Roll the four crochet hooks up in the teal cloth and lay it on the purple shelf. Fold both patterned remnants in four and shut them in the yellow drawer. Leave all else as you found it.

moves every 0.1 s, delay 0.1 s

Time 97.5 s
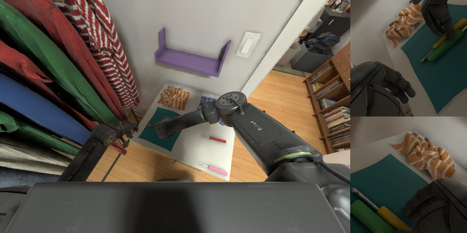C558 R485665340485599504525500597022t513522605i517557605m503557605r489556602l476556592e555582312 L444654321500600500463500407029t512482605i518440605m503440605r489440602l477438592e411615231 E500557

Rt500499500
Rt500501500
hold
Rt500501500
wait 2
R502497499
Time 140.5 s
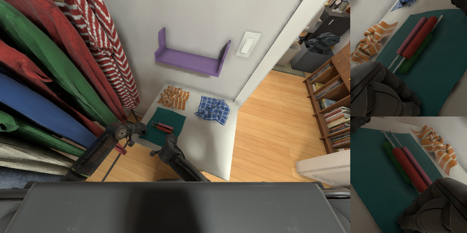C558 R494667311500600500503500600000t512540604i518544606m503539605r489540602l477541592e556629238 L454667327500600500434501425000t512464605i519456606m503459605r489458602l477457592e411616243 E500557

Rt501507497i499493497m500500499 Lt500496499i500503499
Rt501510496i499491497 Lt500497499
Rt501507497i499493498m500501500r500501501l500501500 L502500498t500499500i500501500m500499500r500499500l500499500
R502500499t500495500i500502500m499509502r500508501l499507500 L502499498t500506500i501493501m500493500r500492501l499492501
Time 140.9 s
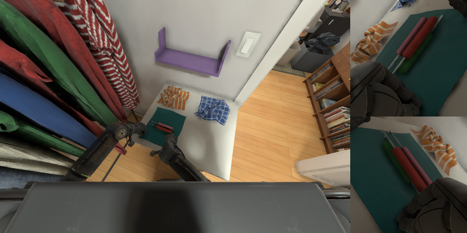C558 R494667311500600500503500600000t512540603i519544606m503539604r489542602l476544592e556629238 L454667327500600500434501425000t512464604i519458605m503458605r489458602l477456592e411616243 E500557

R502499499t500481501i500514500m499518502r500516501l499514500 L502498498t500516500i501484501m500484501r500487501l499485500
R502497499501500500500t500476501i501516500m499518502r500518500l501518500 L501497497t500519500i500480500m501485500r500485500l500483500
R501496499i500517499m501514500 L501496497501501499500t501515500m501487500r501490499l500490499
R501496499501500500500i499510499m501508500r500507499l501508499 L501496497i498492499m501492499r500491499l501492499
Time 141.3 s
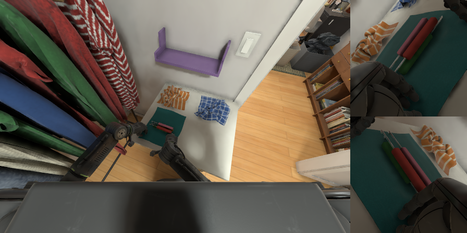C558 R494667311500600501503499600016t512526604i519553607m502554606r489556603l476556592e556629238 L454666327500600500434501425019t512477605i520445606m503445606r489446603l476443593e411616243 E500557

R501497499501500500500 L501496497501500499500m500495500
R502498499i499501499 L501497498
R502498499501500500500 L501498498501500500500
hold
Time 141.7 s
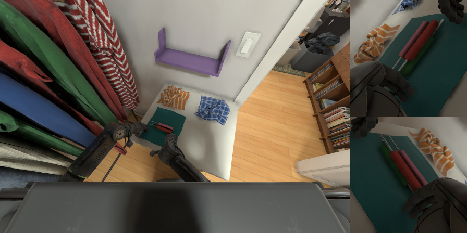C558 R494665311501600502503498600034t512516604i518563605m503562606r489563602l477564592e556629238 L454665326502600502434502425034t512484605i518437605m503438605r489438602l477435592e410615242 E500557

Rt500501500 L502500498
hold
hold
R502503500 L503502499
R502504501 L503504499
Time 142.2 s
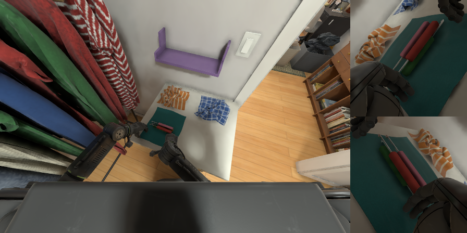C558 R494665311501600502503498600034t512516604i518563605m503562606r489563602l477564591e556629238 L454665326502600502434503425034t512484605i518437605m503437605r489437602l477435592e410615242 E500557

R502506501 L503506500499500500500
R502508501 L502507500
R502508501 L502507500
R503508501 L502507499
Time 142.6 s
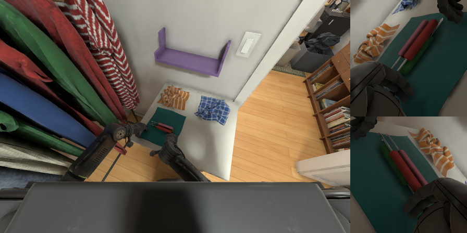C558 R494666312501600502503498600034t512516604i518563605m503562606r489563602l477564591e556629238 L454666327502600502434502425034t512484605i518437605m503437605r489437602l477435592e410615242 E500557

R502507500 L502506499
R502506499 L502505499
R502505499 L502504499
L502503498
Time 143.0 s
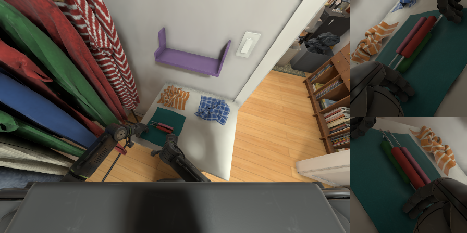C558 R494668313501600502503498600034t512516604i518563605m503562606r489563602l477564591e556629238 L454668327502600502434502425035t513485605i518437605m503437605r489437602l477435592e411616242 E500557

R502504499 L502503498t500499500
Rt501499501
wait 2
Rt500504500i500496500m500494499r501495500l500494500 Lt500495500i500505500m500505500r500505500l500505500
Rt500505500
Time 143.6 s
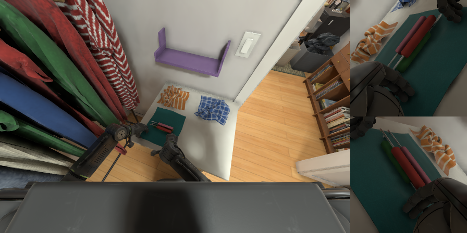C558 R494668313500600502503498600033t512517604i518563605m503562606r489563602l477564591e556629239 L454668327501600502434502425034t512484604i518437605m503437605r489437602l477435592e411616243 E500557

Rm500494500r500495500l500494500 Li500505500m500506500r500505500l500505500
Rt501505500i500497500m500495500r500495500l500495500 Lt501495500i500505500m500506500r500505500l500505500
Rt501505500i500497500m500495500r500496500l500495500 Li500505500m500506500r500505500l500505500
Rt501505500i500496501m500495500r500495500l501495500 Lt501495500i500505500m500506500r500505500l500505500
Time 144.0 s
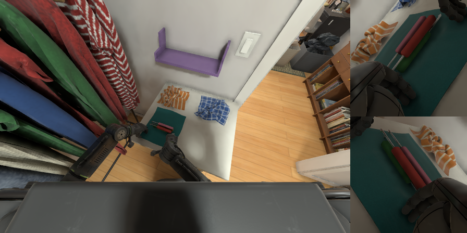C558 R494668313500600502503498600026t512518605i518559605m503555605r490557602l476557592e556629239 L454668327501600502434502425025t512481605i518443605m503444606r489443602l477441592e411616243 E500557

Rt501506500m500495500r500495500l501495500 Lt500495500i500505500m500506500r500505500l500505500
Rt501507500i500496500m500495500r500495500l500495500 L503503499t500494500i500505500m500506500r500505500l500505500
Rt501507500i500493500m500495500r500495500l500496500 Lt500494500i500506500m500506500r500505500l500505500
Rt501507500m500495500r500495500l500495500 Lt501494500i500506500m500506500r500505500l500505500
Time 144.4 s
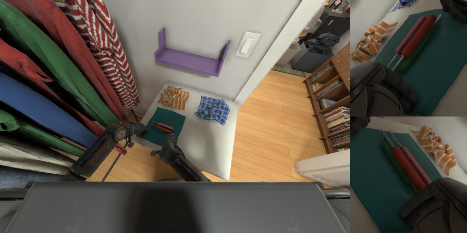C558 R494668313500600502503498600016t512522605i518554606m503548605r490550602l477550592e556629239 L454668327501600502434502425012t512476605i518450606m503452606r489450602l477449592e411616243 E500557

Rt500508500i500494500m500495500r500495500l500495500 Lt501493500i500506500m500506500r500505500l500505500
Rt500508500i500493500m500494500r500495500l500495500 Lt501493499i500506499m500506499r500505500l500505500
Rt500509499i500493500m500494500r500495500l500495500 Lt500493499i500506498m500506499r500505500l500505500
Rt501509499i500492499m500495500r500495500l500495500 Lt500493499i500505498r500505500l500505500
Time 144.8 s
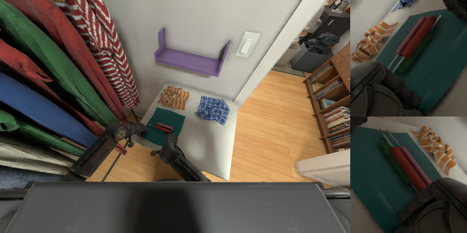C558 R494668313500600502503498600005t512527606i518547606m503543606r490545602l477545592e556629239 L454668327502600502434502425002t513471605i518456606m503457606r489456602l476454592e411616243 E500557

Rt501509499i500493498r500495500 Lt500497500i500504499r500505500l501505500
Rt501509497m501497498 Lt500499499m500501499
R502505499t503522492i498489496m501493497 Lt500499499
Rt504532484i497484492m501490494 Lt501491497i499502499m501503498
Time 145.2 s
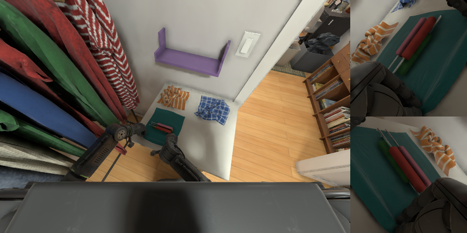C558 R494668313500600502503498600000t512531606i518542605m503540606r489539602l476540592e556629239 L454668327502600502434503425000t513470605i518459605m503460606r489461602l477460592e411616243 E500557

Rt505535482i498482491 Lt502480493i499507497m501506497
Rm501490494 Lt504470487i498513494m501509496
Lt504468485i498515493m501510495
hold
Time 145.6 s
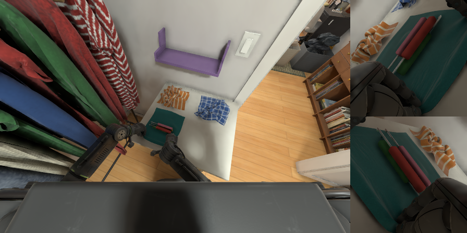C558 R494668313501600503503497600000t512532605i518542605m504540606r490539602l476540592e556629239 L454668327502600502434503425000t513468605i519458605m504459606r489462602l477460592e411616243 E500557

hold
Li497517492m502510495
L501503499
Lm502510495
Lt503471484
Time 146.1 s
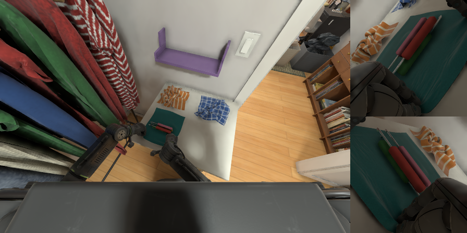C558 R494668313501600503502497600000t512533605i518542605m503540606r490539602l476540592e556629239 L454668327502600502434503425000t514466605i519457606m503460606r489462602l477460592e411616243 E500557

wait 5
R502503499 L502502499
R502501499 L502500499
R502498500 L502497499
R503495500 L503493500
R503492501 L503490501
R503490501t505530484e489499509 L504489502t504478487
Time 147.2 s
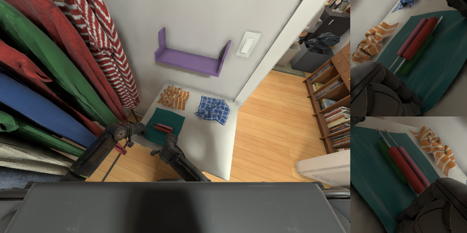C558 R494667313501600502502498600000t512535605i518543606m504537604r490539602l476540592e556629238 L454667327502600502434502425000t513459602i519459605m504462606r489462602l477460592e411615242 E500557

R503488502e488499511 L504488503
R503488502t505524486i498485492 L504488504t504479488i497515492
R502490502 L504490504
R502492502t501499500i500501500m500503500r500504500l500503500 L504492502t501504502i499501500m500498499r500496500l500498500
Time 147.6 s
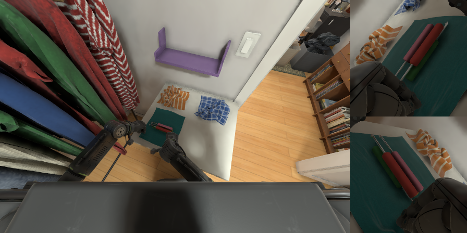C558 R495662314501600502502498600000t511541603i518539604m503538605r490539602l476540592e556629240 L455662329502600502434502425000t512457602i519460605m504461606r489462602l477460592e410615245 E500557

Rt502501500i499500500m500502500l500504500 Lt502490496i498508497m500502497l500496500
Rt503510496i499494498m500499499r500503500 Li498509496
Rt503514494i498490496m500498499 L502500499t501495497i499508497m500501498
Rt501502499i500496499m500501501 Lt501503500i500503499m500500499
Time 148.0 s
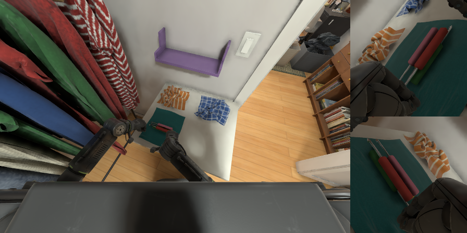C558 R495661314501600502503498600000t512540603i518543606m503539604r490542602l476543592e556629240 L455661329502600502434502425000t511458602i518457606m503460605r489459602l477457592e410615245 E500557

Rt501496501i500499500m500502501 L502501499t500505500i501502499m500499500
Rt501496500i501500500m500502501 Lt500503500m500500501
Li500502499
Rt500499500i500499500m499502501 Lt499502500
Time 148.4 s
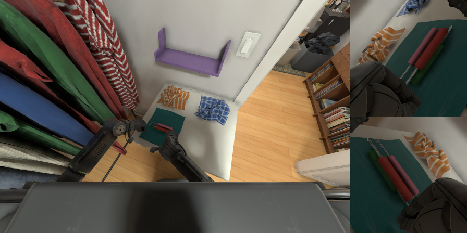C558 R495661314501600502503498600000t512539603i519543606m503540605r490542602l476544592e556629240 L455661330502600502434502425000t512460601i520457605m503460605r489458602l477456592e410615245 E500557

Rt500500499i500498500 Lm500499500
R502501499 Lt499502500
R503501500i500499500 L504501500i500501500 B499501500
R505501502 L505501502 B497503500
R507501504 L507501504 B495505500
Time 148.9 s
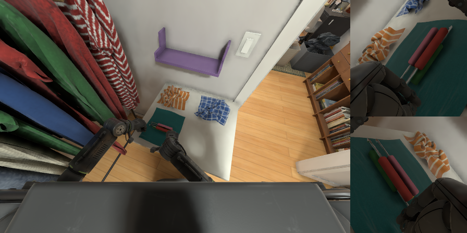C558 R495661314501600502503498600000t511538602i519542606m503540605r490542602l476544592e556629240 L455661330502600502434502425000t512461601i520457606m503460605r489458602l477456592e410615245 E500557

R508501506 L508500505 B494506500
R510501508i500499500 L510500507 B493507500
R512502510 L513501509 B492508500
R514502511t499500500 L514501511 B491510500
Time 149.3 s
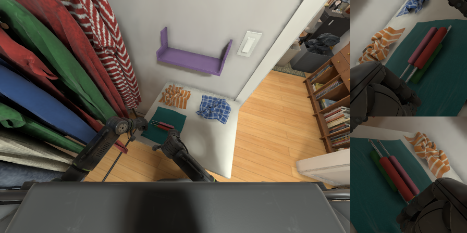C558 R498661318501600502502498600000t511539602i519543606m502540605r490542602l476544592e558629242 L458661333502600502434502425000t512461601i520457606m503460604r489458602l477456592e413616249 E500557

R514502512 L515501512 B490511499
R514501512 L515501513 B490511499
R515501513 L515501513 B489511500
R516501513t500499500 L516501513 B489511501
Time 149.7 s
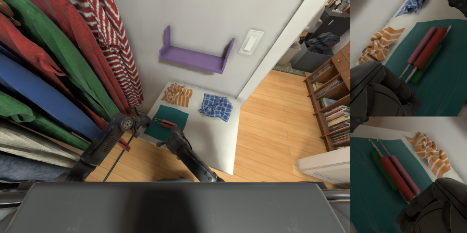C558 R502661322501600502502498600000t511538602i519542606m502540605r490542602l476544592e560629245 L462661337502600501434502425000t512461601i520457606m503460604r489458602l477456592e417618254 E500557

R516501513 L516500513 B489511500
R516501513 L516500512 B489511500
R515501513 L515500513 B489510500
R514501512 L515501512500501501500 B489510501
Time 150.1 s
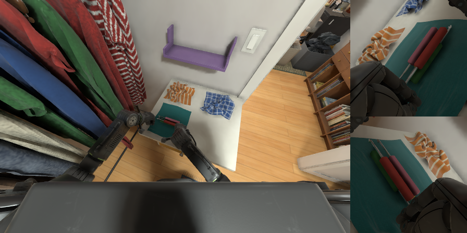C558 R507661327501600502502498600000t511538602i519542606m502540605r490542602l476544592e562629247 L467661342502600501434502425000t512461601i520457606m503460604r489458602l477456592e421619259 E500557

R514501511 L514501511t499502501 B490509501
R513502510 L513501510 B492508500
R511502509i501501500 L511501509500500500500 B493507500
R510502508 L510501508t498502500 B494506500
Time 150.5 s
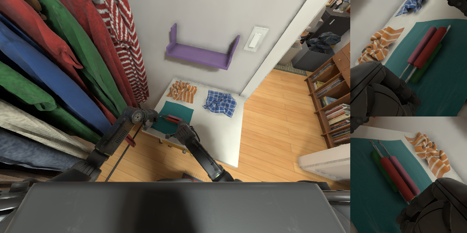C558 R511661331501600502502498600000t511538602i519542605m502541605r490542602l476544592e565629250 L471661347501600501434502425000t512461601i520457606m503460604r489458602l477456592e425619264 E500557

R508501506 L508501505i500501500 B495505500
R506501504 L506500503 B496503500
R504501502
Rt499500500
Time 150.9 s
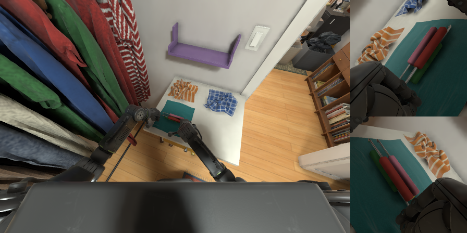C558 R513661334501600502503498600000t511538602i520541605m502541605r490542602l476544592e566628251 L473661349501600501434502425000t512461601i520457606m503460604r489458602l477456592e427619266 E500557

R503501500 L503501500
hold
hold
hold
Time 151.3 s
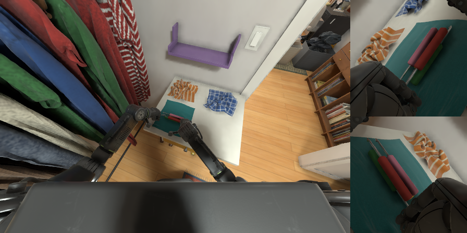C558 R514661334501600502503498600000t511537602i520541605m502541605r490542602l476544592e566628251 L474661349501600501434502425000t512461601i520457606m503460604r489458602l477456592e427619266 E500557

R501500497502501500500 L500500497502499499500
R500502495505501500500t500493501i501507502m499506501r499507502l499506502 L500501495503498497500t498509502i501495501m499492502r500493501l498494502
R499504492508503500500t499475503i502523504m499523503r499522503l498521502 L498503492506497495500t498527504i502479503m499476504r499481502l497479502
R498506489510504500500t500461502i502539501m499533502r499531501l499531499 L497505489507497493500t498539502i502463500m497464502r499467501l499469499
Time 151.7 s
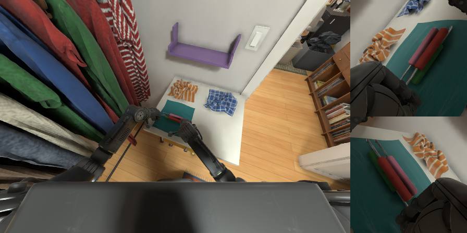C558 R513661333501600506503494600000t510534602i520543606m502545606r489546603l476548593e566629249 L473661349503600504435505424000t511465602i520456606m503456606r489455603l476453593e427620263 E500557

R498506487511504500500t500466500i499534500m501527500r500529498l501526497 L496506488508496492500t500534500i500465499m501468499r500468499l501474497
R497507487512504501500t501480498i498519498m502515498r501518497l503516496 L496507488509496492500i498480498r501479498l502485497
R498507487512504501500t501492499i498512498m502510498r501510498l502509497 L496507488509496492500t501508499i497487497l502492497
R498508488512504500500t501498500i498503499m501506498 L497507487509496492500t501502500i498492498r501497499l501494498
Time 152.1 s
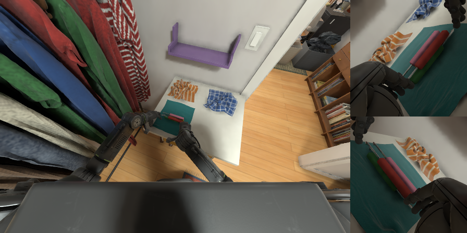C558 R512662330501598519509481598067t511498604i520580607m502575607r489578603l476578591e566629242 L472662346512598514439519423068t511502603i520423608m503420606r489420603l476423591e425622254 E500557

R498507488512504500500i499501499e490500492 L497506487508496492500
R497507487512505500500i499501499e494500497 L497507487508496492500t501500501
R498507488512505500500t501501500e493500498 L497507487509496492500
R498508488512505500500 L498507487509496492500t501499501i499498499
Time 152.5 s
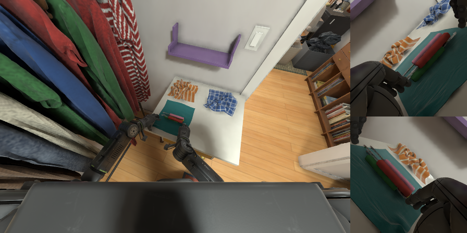C558 R511664326502594533514467593070t512497604i518579607m503580605r489581602l477582589e568629238 L470664342521595525446532422072t512503604i519419607m503419606r490419602l477419590e423622245 E500557

R498508488512504500500i500504498 L499506487509496491500i499498499
R497508488511504501500i500503498 L501504487509496491500
R498506490510503501500i500503498 L502503489507497492500i500497498
R498505492507503500500i500503498 L502502491506498495500i500497498
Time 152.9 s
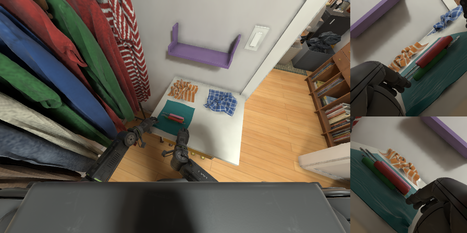C558 R510666324504590544518456588070t512498604i518579607m503581605r489581602l477582589e567629236 L469666339528589535453544424070t512502604i517420607m503419606r490419602l477419589e422621240 E500557

R500504495504502500500i500504498 Li500497498
R501502497502501500500i500504498 Li500497498
Ri500504498 L505497498501500499500i500496498
Ri500503498
